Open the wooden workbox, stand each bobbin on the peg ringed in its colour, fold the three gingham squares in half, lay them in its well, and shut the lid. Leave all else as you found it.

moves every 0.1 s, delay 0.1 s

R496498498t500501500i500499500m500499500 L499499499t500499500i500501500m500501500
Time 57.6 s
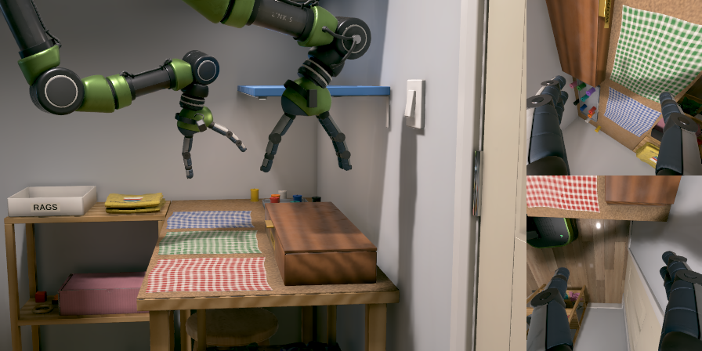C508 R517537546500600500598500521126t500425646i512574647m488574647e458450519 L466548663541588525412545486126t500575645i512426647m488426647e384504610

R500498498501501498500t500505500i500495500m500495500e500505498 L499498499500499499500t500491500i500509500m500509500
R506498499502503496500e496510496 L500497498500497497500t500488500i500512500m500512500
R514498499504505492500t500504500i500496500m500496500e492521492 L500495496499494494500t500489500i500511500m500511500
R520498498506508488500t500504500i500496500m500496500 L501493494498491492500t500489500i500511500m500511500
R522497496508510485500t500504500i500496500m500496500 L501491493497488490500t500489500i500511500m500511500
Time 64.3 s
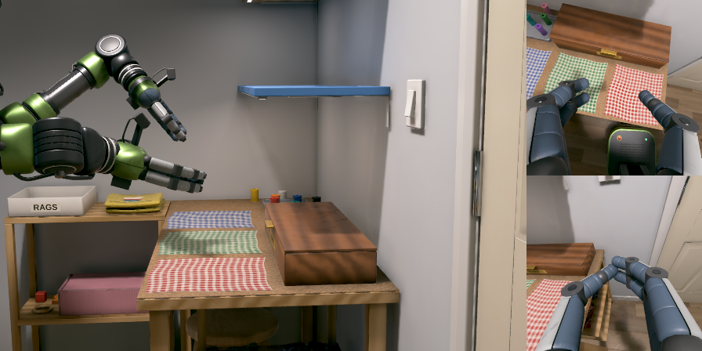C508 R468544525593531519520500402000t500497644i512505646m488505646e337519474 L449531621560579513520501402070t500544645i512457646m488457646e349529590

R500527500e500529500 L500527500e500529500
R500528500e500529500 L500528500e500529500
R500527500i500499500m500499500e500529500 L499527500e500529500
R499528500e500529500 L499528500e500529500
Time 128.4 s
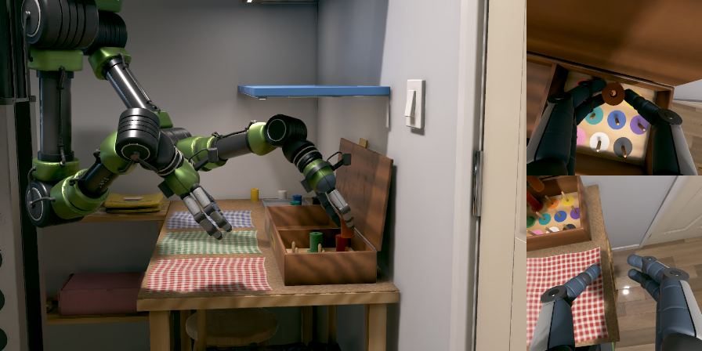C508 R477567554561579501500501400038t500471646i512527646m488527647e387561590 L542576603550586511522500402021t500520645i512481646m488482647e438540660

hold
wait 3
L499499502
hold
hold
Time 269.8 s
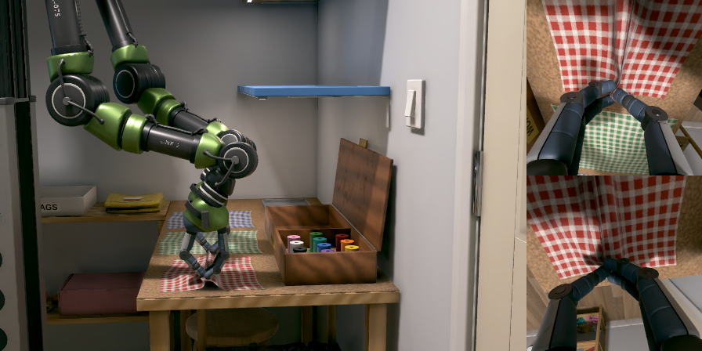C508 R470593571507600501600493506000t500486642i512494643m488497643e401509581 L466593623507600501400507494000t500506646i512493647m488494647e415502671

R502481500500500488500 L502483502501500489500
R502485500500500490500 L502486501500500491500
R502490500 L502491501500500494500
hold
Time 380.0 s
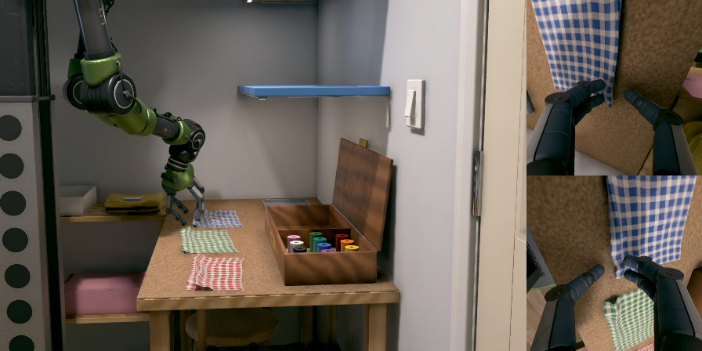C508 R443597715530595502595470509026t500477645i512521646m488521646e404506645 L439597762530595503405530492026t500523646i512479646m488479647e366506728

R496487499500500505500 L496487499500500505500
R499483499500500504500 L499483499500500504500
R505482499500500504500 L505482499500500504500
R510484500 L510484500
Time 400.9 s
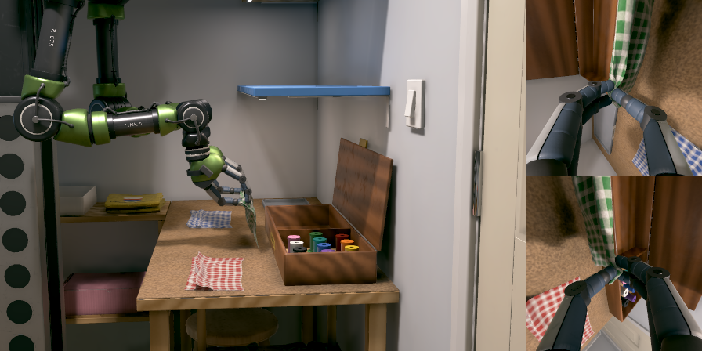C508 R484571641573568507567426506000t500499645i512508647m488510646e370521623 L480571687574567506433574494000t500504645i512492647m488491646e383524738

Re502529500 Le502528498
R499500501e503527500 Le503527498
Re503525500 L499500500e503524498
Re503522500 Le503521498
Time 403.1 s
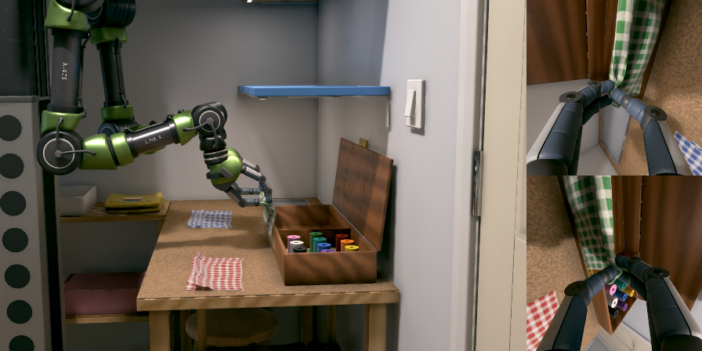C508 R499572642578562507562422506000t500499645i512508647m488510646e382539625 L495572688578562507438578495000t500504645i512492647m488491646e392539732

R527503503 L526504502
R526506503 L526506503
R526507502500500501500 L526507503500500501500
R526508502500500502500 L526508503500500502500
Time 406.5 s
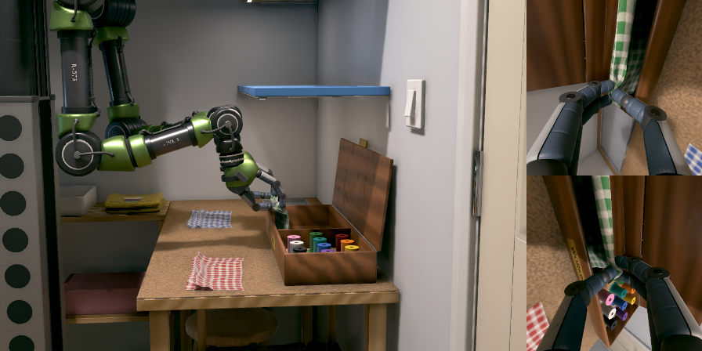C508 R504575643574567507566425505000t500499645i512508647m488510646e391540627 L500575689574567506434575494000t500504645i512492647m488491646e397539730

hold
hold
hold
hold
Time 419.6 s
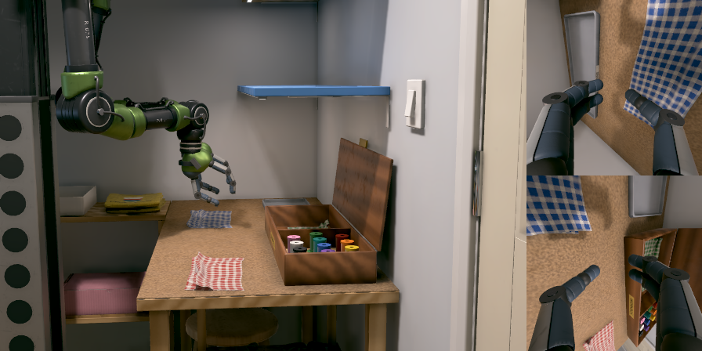C508 R468577697562579505578438507040t500471645i512528647m488528647e395513628 L464577744562579506422562493030t500524646i512476646m488477647e359510735

Re501485501 Le502485500
hold
hold
hold
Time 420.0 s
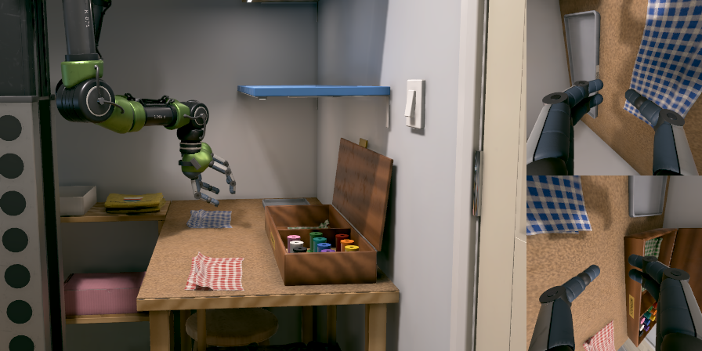C508 R468577697562579505578438507040t500471645i512528647m488528647e395510628 L464577744562579505422562493030t500524646i512476646m488477647e359506735

hold
R494500505500500503500 L494500505500501503500
R488503511500500506500 L488503511500501506500
R479507520499501511500 L480507519499501511500
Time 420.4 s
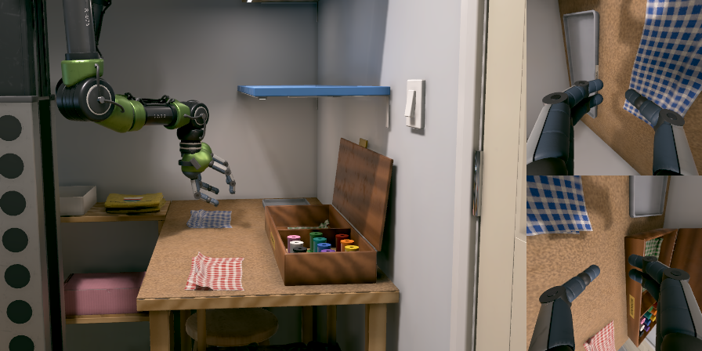C508 R467577698560580505580440507040t500471645i512528647m488528647e396509629 L463577745560580505420560493030t500524646i512476646m488477647e359506734

R473510526499501516500 L475511525499501515500
R470513529499502519500 L472514527499501518500
R470515528499502520500 L472515527499502520500
R471517525499502520500 L473516525499502521500
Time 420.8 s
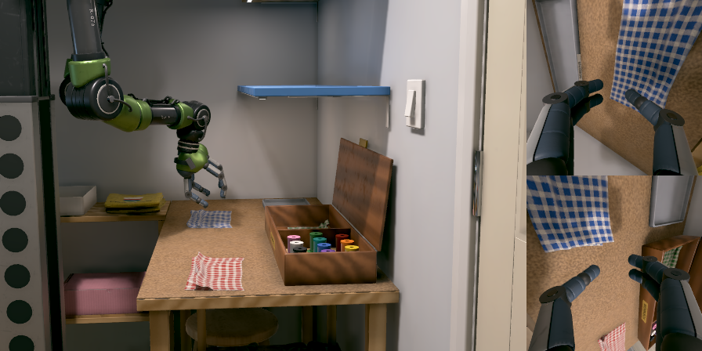C508 R458581706545589503589455506040t500471645i512528647m488528647e400509636 L455581753545589503411546494030t500524646i512476646m488477647e363507732

R472517522499501520500 L474517522499502521500
R474518518499501521500 L476518518499502521500
R476519515499501521500 L478520515499501520500
R478520512499502521500 L480521512500501520500
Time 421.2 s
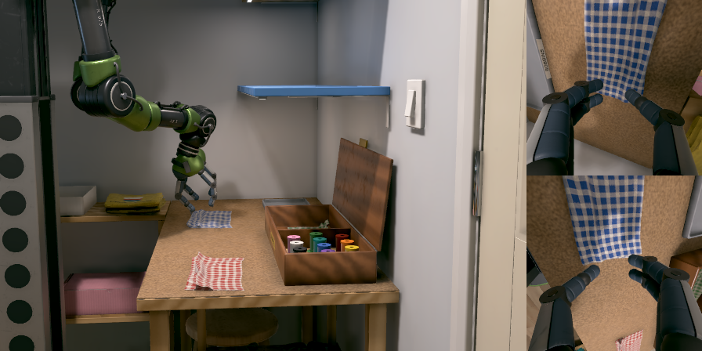C508 R450587713525597501597475506040t500471645i512528647m488528647e406507644 L447587759525597501403525495030t500524646i512476646m488477647e371508732

R480521510500502520500 L483521510500501520500
R484519507500502517500 L486519507500502518500
R488515504500501514500 L489515504500501514500
R492509501 L493509502500501509500
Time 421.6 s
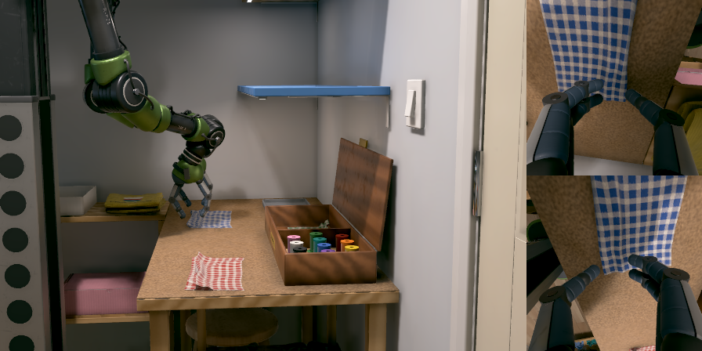C508 R444593715508600500600492504040t500471645i512528647m488528647e410505650 L442593762507600500400507496030t500524646i512476646m488477647e377509735

R496504500
hold
hold
L499500499
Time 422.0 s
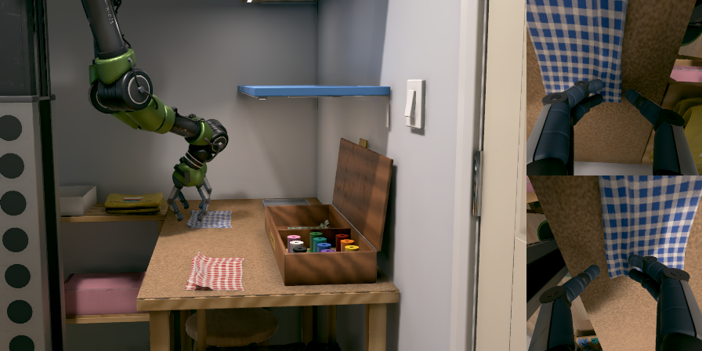C508 R443595716502600500600498504040t500471645i512528647m488528647e413504652 L441595763502600500400502497030t500524646i512476646m488477647e381509736

hold
R499501499
R499504498500500501500 L500503499500499501500
R498507497500500502500 L499507498
R498509498 L499509498
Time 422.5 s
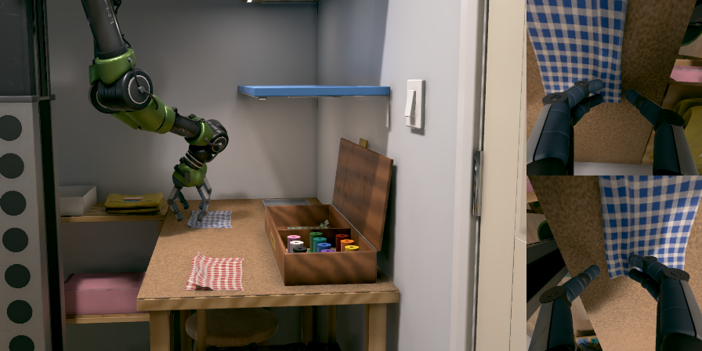C508 R443595716502600500600498504040t500471645i512528647m488528647e413504652 L441595763501600500400501497030t500524646i512476646m488477647e381509736

R498508498 L499508499
hold
R499502499
hold
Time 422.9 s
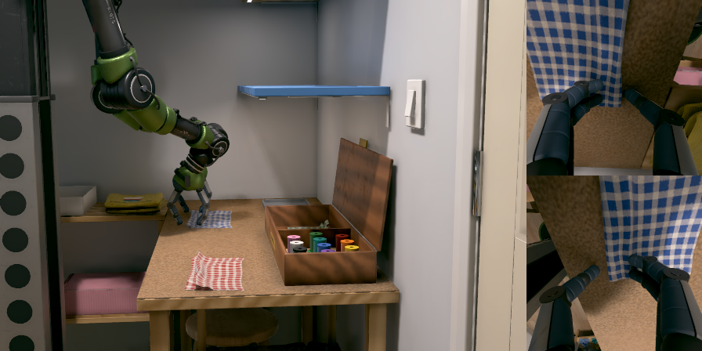C508 R443598715500600500600500504040t500471645i512528647m488528647e414503654 L441598762501600500400501496030t500524646i512476646m488477647e383509736

L499500499
hold
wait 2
R499501499
L499500499
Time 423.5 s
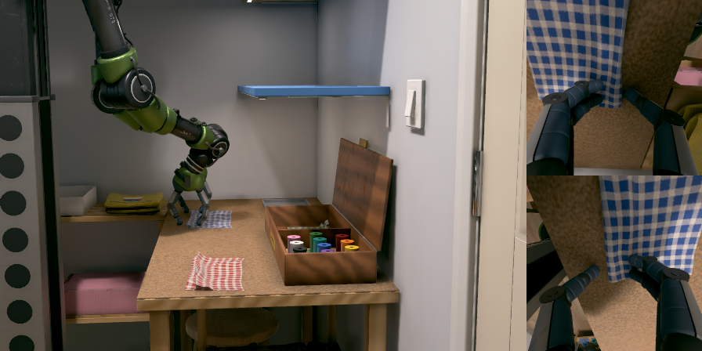C508 R443598715500600500600500504040t500471645i512528647m488528647e414503654 L441598762501600500400501496030t500524646i512476646m488477647e383509736

R499502499 L499501499
R499502500
R499503499
R499502499 L500501499
hold
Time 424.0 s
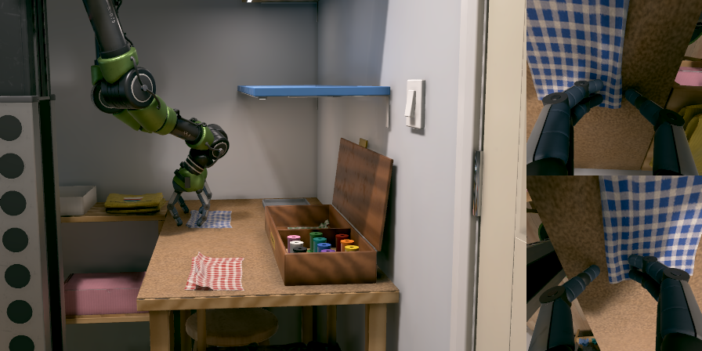C508 R443599715500600500600500504040t500471645i512527647m488528646e414503654 L441599762501600500400501496030t500524646i512476646m488477646e383509736

R499501499500500501500i500501500
hold
Lm500499501
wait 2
Rt500505500i500496500m500496500 Lt500495499i500504500m500504500
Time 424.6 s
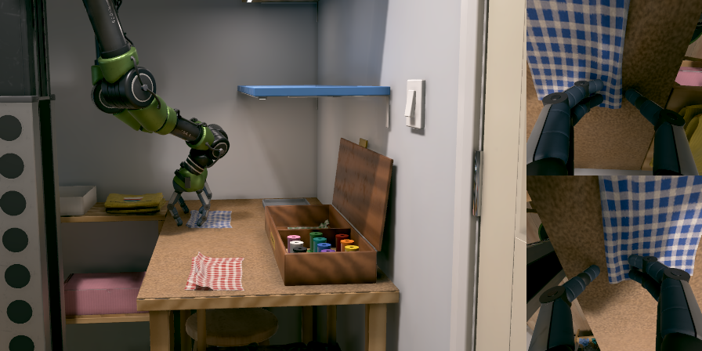C508 R443599715500600500600500504040t500471645i512527646m488528646e415503655 L441599762501600500400501496030t500525646i512477646m488477646e383509737

Lt500494500m500505500
Rt500505500i500496500m500496500 Li500504500
Rt500505500i500496500m500496500 Lt500496500i500504500m500505500
Rt500505500i500496500m500496500 Lt500495500i500504500m500505500
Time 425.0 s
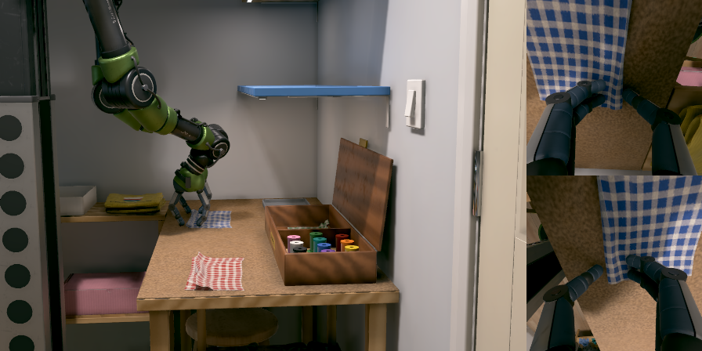C508 R443599715500600500600500504032t500476645i512524646m488526646e415503655 L441599762501600500400501496022t500520646i512480646m488481646e383509737

Rt500505500i500496500m500496500 Lt500495500i500504500m500505500
Rt500505500i500496500m500496500 Lt500495500i500504500m500505500
Rt500505500i500496500m500496500 Lt500495500i500504500m500505500
Rt500505500i500496500 L499502500t500494500i500504500m500505500
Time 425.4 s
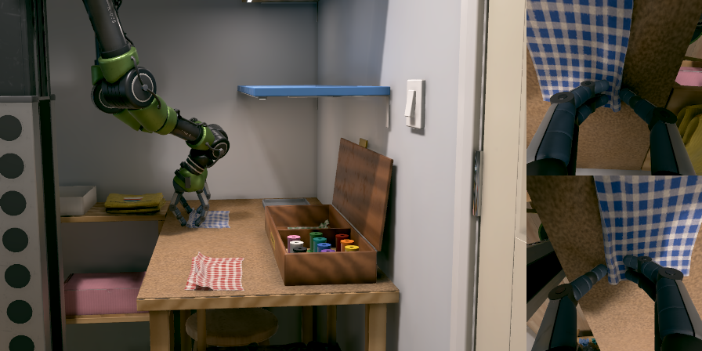C508 R443599715500600500600500504022t500482645i512520646m488522646e415503655 L441599762501600500400501496013t500515646i512485646m488486647e383509737

R499502499t500505500i500495500m500496500 Lt500494499i500504500m500505500
Rt500505500 L500501500t500493499i500504500m500505500
Rt500505500i500495500m500496501 Li500504500m500505500
Rt500505500 Lt500494500i500505500m500505500
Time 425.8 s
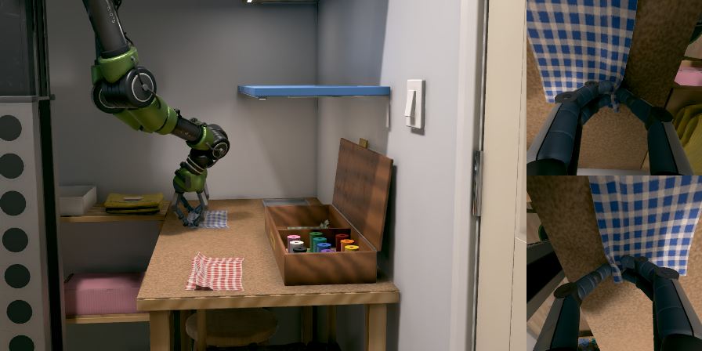C508 R443599715500600500600500504011t500489645i512516646m488518646e415503655 L441599762501600500400501496001t500509645i512490646m488491647e383509737

Rt500505500i500496500m500496500 Lt500495500i500505500m500505500
R497502498t500505500i500495500m500496500 L498501499t500495500i500505500m500505500
Rt500505500m500496500 L498502499t500494500i500505500m500506500
R497501498t500506500i500495500m500496500 Lt500498499i500506499m500501499
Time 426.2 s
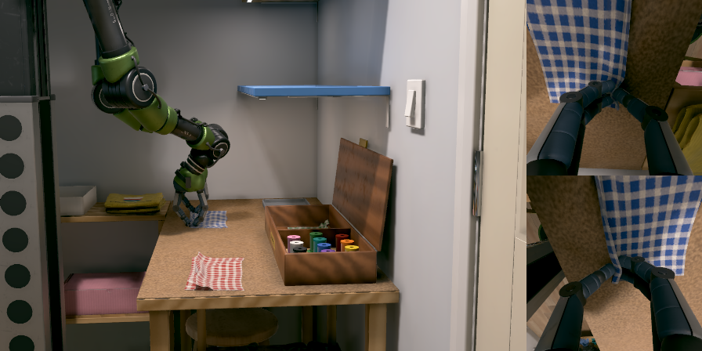C508 R443599715500600500600500504004t500493646i512512647m488516646e415503655 L441598762501600500400501496000t500507647i512492647m488493648e383509737

R498502498i500495500m500498500 L498502499i500507499
Ri500495500m500501500 Lt500487494i500510496m500511496
Ri500494500 L498501500t500477488i500516492m500518492
Rt500503499i500498499m500499500 Lt500470482i500522488m500523489
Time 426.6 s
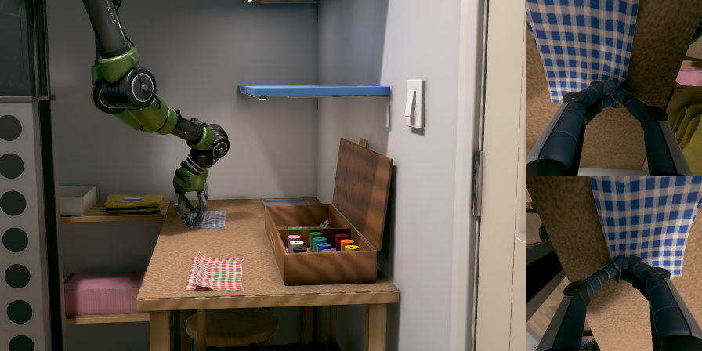C508 R443599715500600500600500504000t500496647i512509647m488515646e415503655 L441598762501600500400501496000t500507647i512494648m488495647e383509737

Rt500513494i500491496m500491498 Lm500522488
R498502498t500522487i500484492m500484494
Rt500527482i500478489m500480491 L499502499
hold
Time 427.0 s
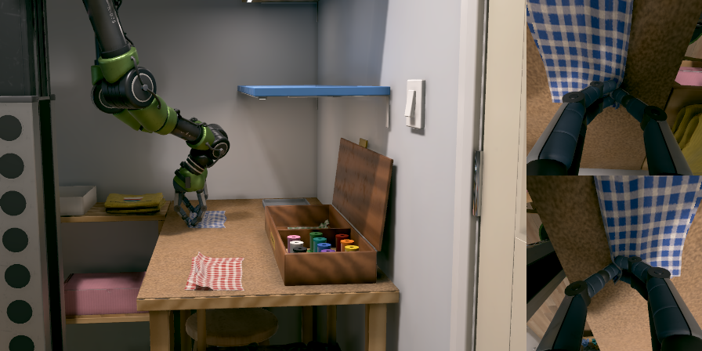C508 R443599715500600500600500504000t500499645i512509647m488511645e415503654 L441598762501600500400501496000t500506646i512494647m488495647e383509736

L499501499
hold
hold
R499502498
hold
hold
L499502499
hold
hold
L499501499
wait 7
R499497499499500498500 L499497499500500499500
R499491499499500496500 L499491499500500496500
R500482500500500492500 L500482498500501493500
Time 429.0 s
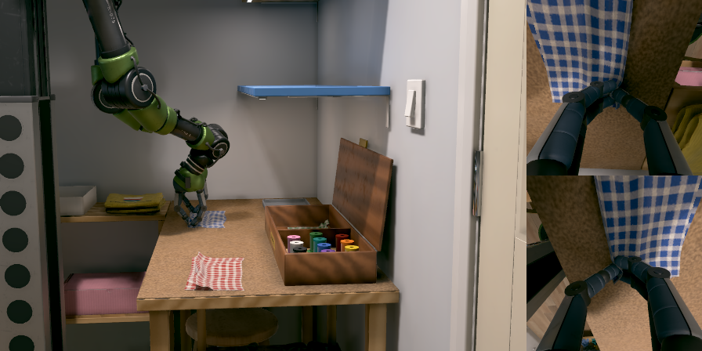C508 R443598715501600500600499504000t500499645i512509647m488511645e414503654 L441598762502600500400502496000t500506646i512494647m488495647e382509736

R502475501500500489500 L501475498500501490500
R504472500500500486500 L504471498500500487500
R508471500501499485500 L506471498501499484500
R513472500501499483500 L511472499501499482500
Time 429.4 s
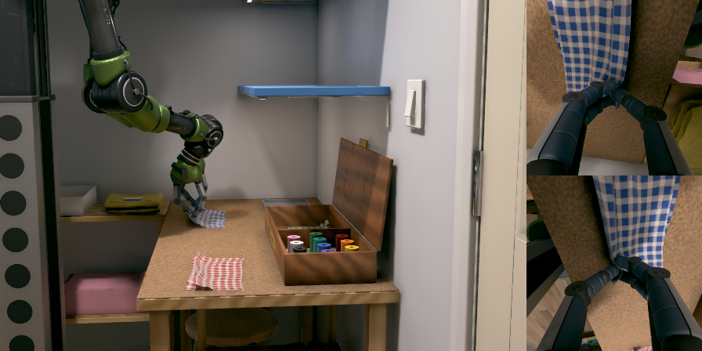C508 R444590716514599500599486504000t500499645i512509647m488511645e408506648 L442590762514599500401514496000t500506646i512494647m488495647e374509733

R517473500501499483500 L516473500501498482500
R520475500501499482500 L520475501501498482500
R522476500501498482500 L522476500501498482500
R523478500501498482500 L522478500501498481500
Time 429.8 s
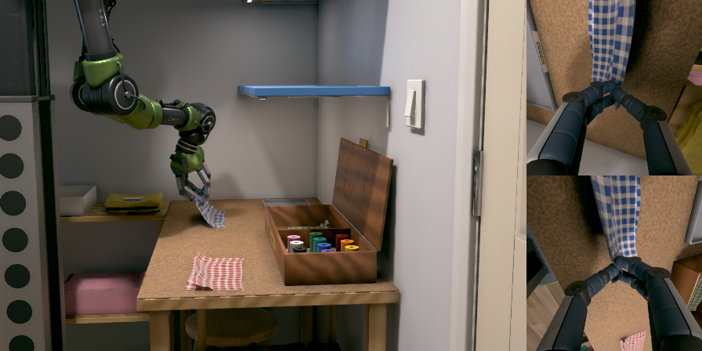C508 R451583716532595502595468505000t500499645i512508646m488511645e405507644 L448582762532595502406532495000t500506646i512494647m488495647e368508731

R524479499501498482500 L522479499501499481500
R525480498501499483500 L524479498501499482500
R525481496501499483500 L525480496501499484500
R527481494501499484500 L527481493501499485500
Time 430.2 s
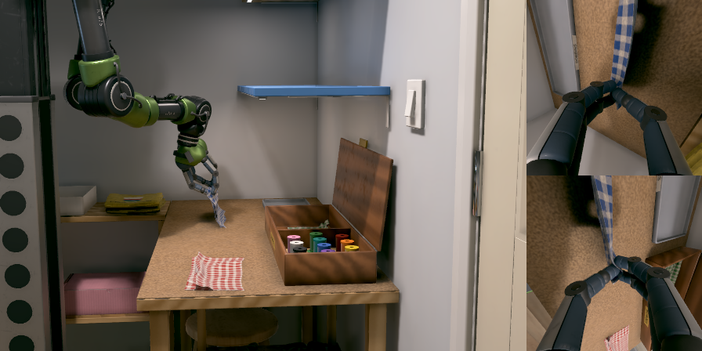C508 R458577716546588503588453506000t500499645i512508646m488511645e403508642 L455577762548588503412548494000t500506646i512494647m488495647e365507729

R528482492501499485500 L528483490501499485500
R528484489501499485500 L527485488501499485500
R525487487501499485500 L523488486501499485500
R520491484500499487500 L518492483501499488500
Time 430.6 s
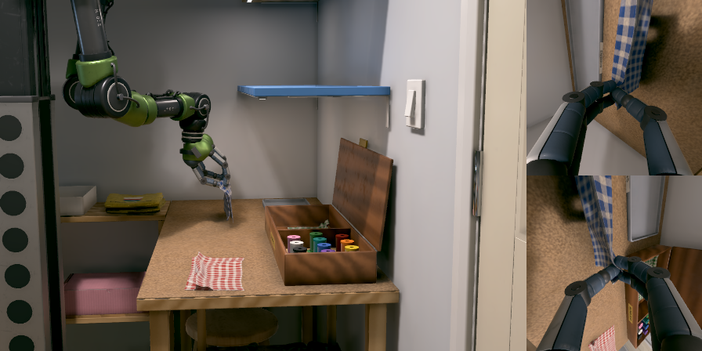C508 R467571714560580505580440506000t500499645i512508646m488511645e402508640 L464571760561579505421561494000t500506646i512494647m488495647e363507730

R516494482500499490500 L513496481500499491500
R512497479500500493500 L511498478500500494500
R510499477 L509499476500500496500
R509499474501500496500 L508499473
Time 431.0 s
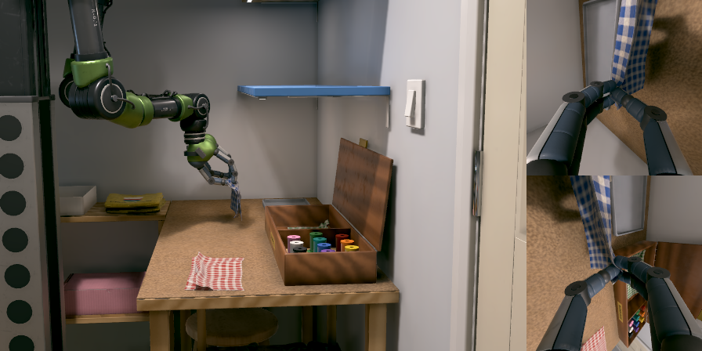C508 R473570709568573505573432507000t500499645i512508646m488511645e400509636 L469570754568573506427568493000t500506646i512494647m488496647e361506731

R508500470 L507499470500500498500
R507500468500500497500 L507500468500500498500
R506500466 L506500466500500498500
R506499465500500497500 L506500464500500498500
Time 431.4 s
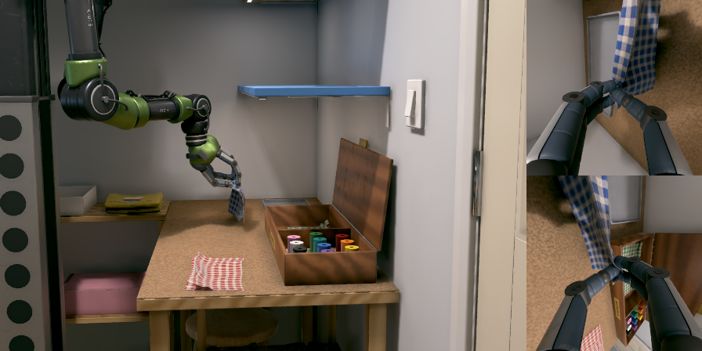C508 R476570698570571506571430506000t500499645i512508646m488511645e396509629 L472570744570571506429570493000t500506646i512494647m488496647e360506735

R505499463 L506499464500501498500
R505499463500500498500 L505499464500501498500
R505499463500500498500 L505499464500501498500
R505500464500500498500 L504499465500500498500
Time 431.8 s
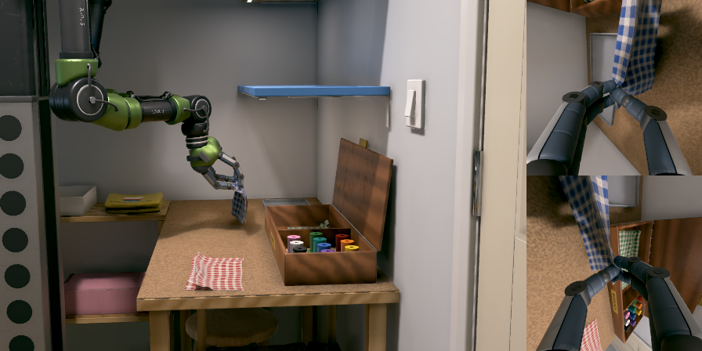C508 R478569689571570506570428507000t500499645i512508646m488511645e392509625 L474570734571570506430571494000t500506646i512494647m488496647e361507739

R505500465500500497500 L504500465500500498500
R504500466 L504500466
R504500466 L504500467
R504499467 L504499468
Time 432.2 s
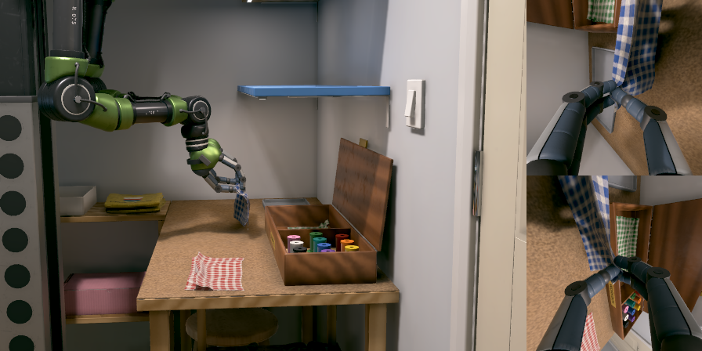C508 R480570677573568506568427507000t500499645i512508646m488511645e385509620 L476570722572569506431573494000t500506646i512494647m488496647e365507742

R504500467 L504499468500500499500
R504499468500501499500 L504500468
R503500468 L504500468
R503499468 L503500468
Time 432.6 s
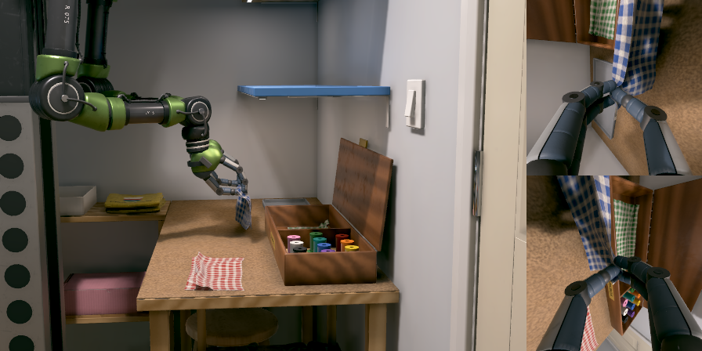C508 R481570668573568506568427506000t500499645i512508646m488511645e381508618 L477570714573568507432573494000t500506646i512494647m488496647e369508743

R503500468 L503499468
R503500467 L503500468
R503500467500500499500 L503500468
R503500467 L503500468500501499500
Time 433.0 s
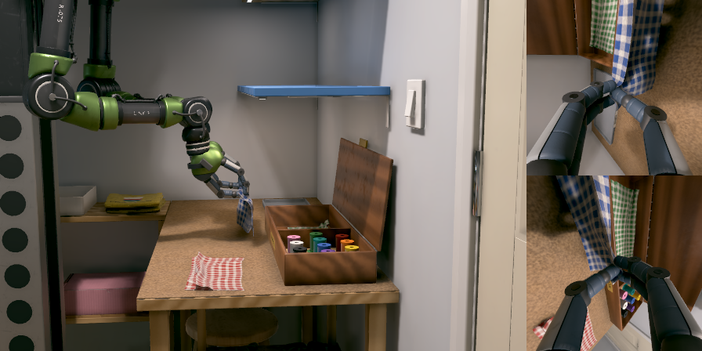C508 R482570658573568506567426506000t500499645i512508646m488511645e377507618 L479570704573568507432573494000t500506646i512494647m488496647e374509743

R502500467 L502500468
R503500468 L502500468
R502500468 L502500469
R502500472 L502500473499500500500
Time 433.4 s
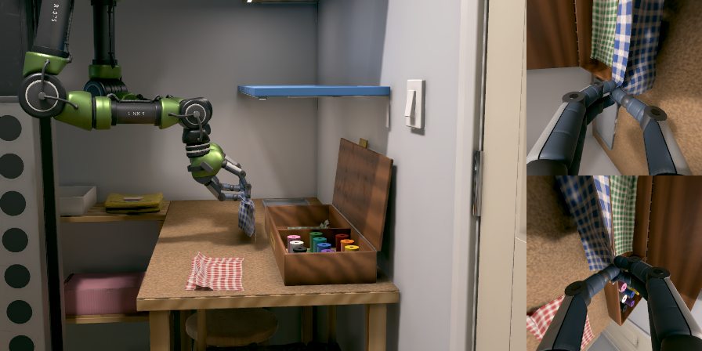C508 R484570648574567506567426506000t500499645i512508646m488511645e373507620 L480570694574567506433574495000t500506646i512494647m488496647e379509741

R501500478 L501500478
R500499486 L500499486
hold
hold
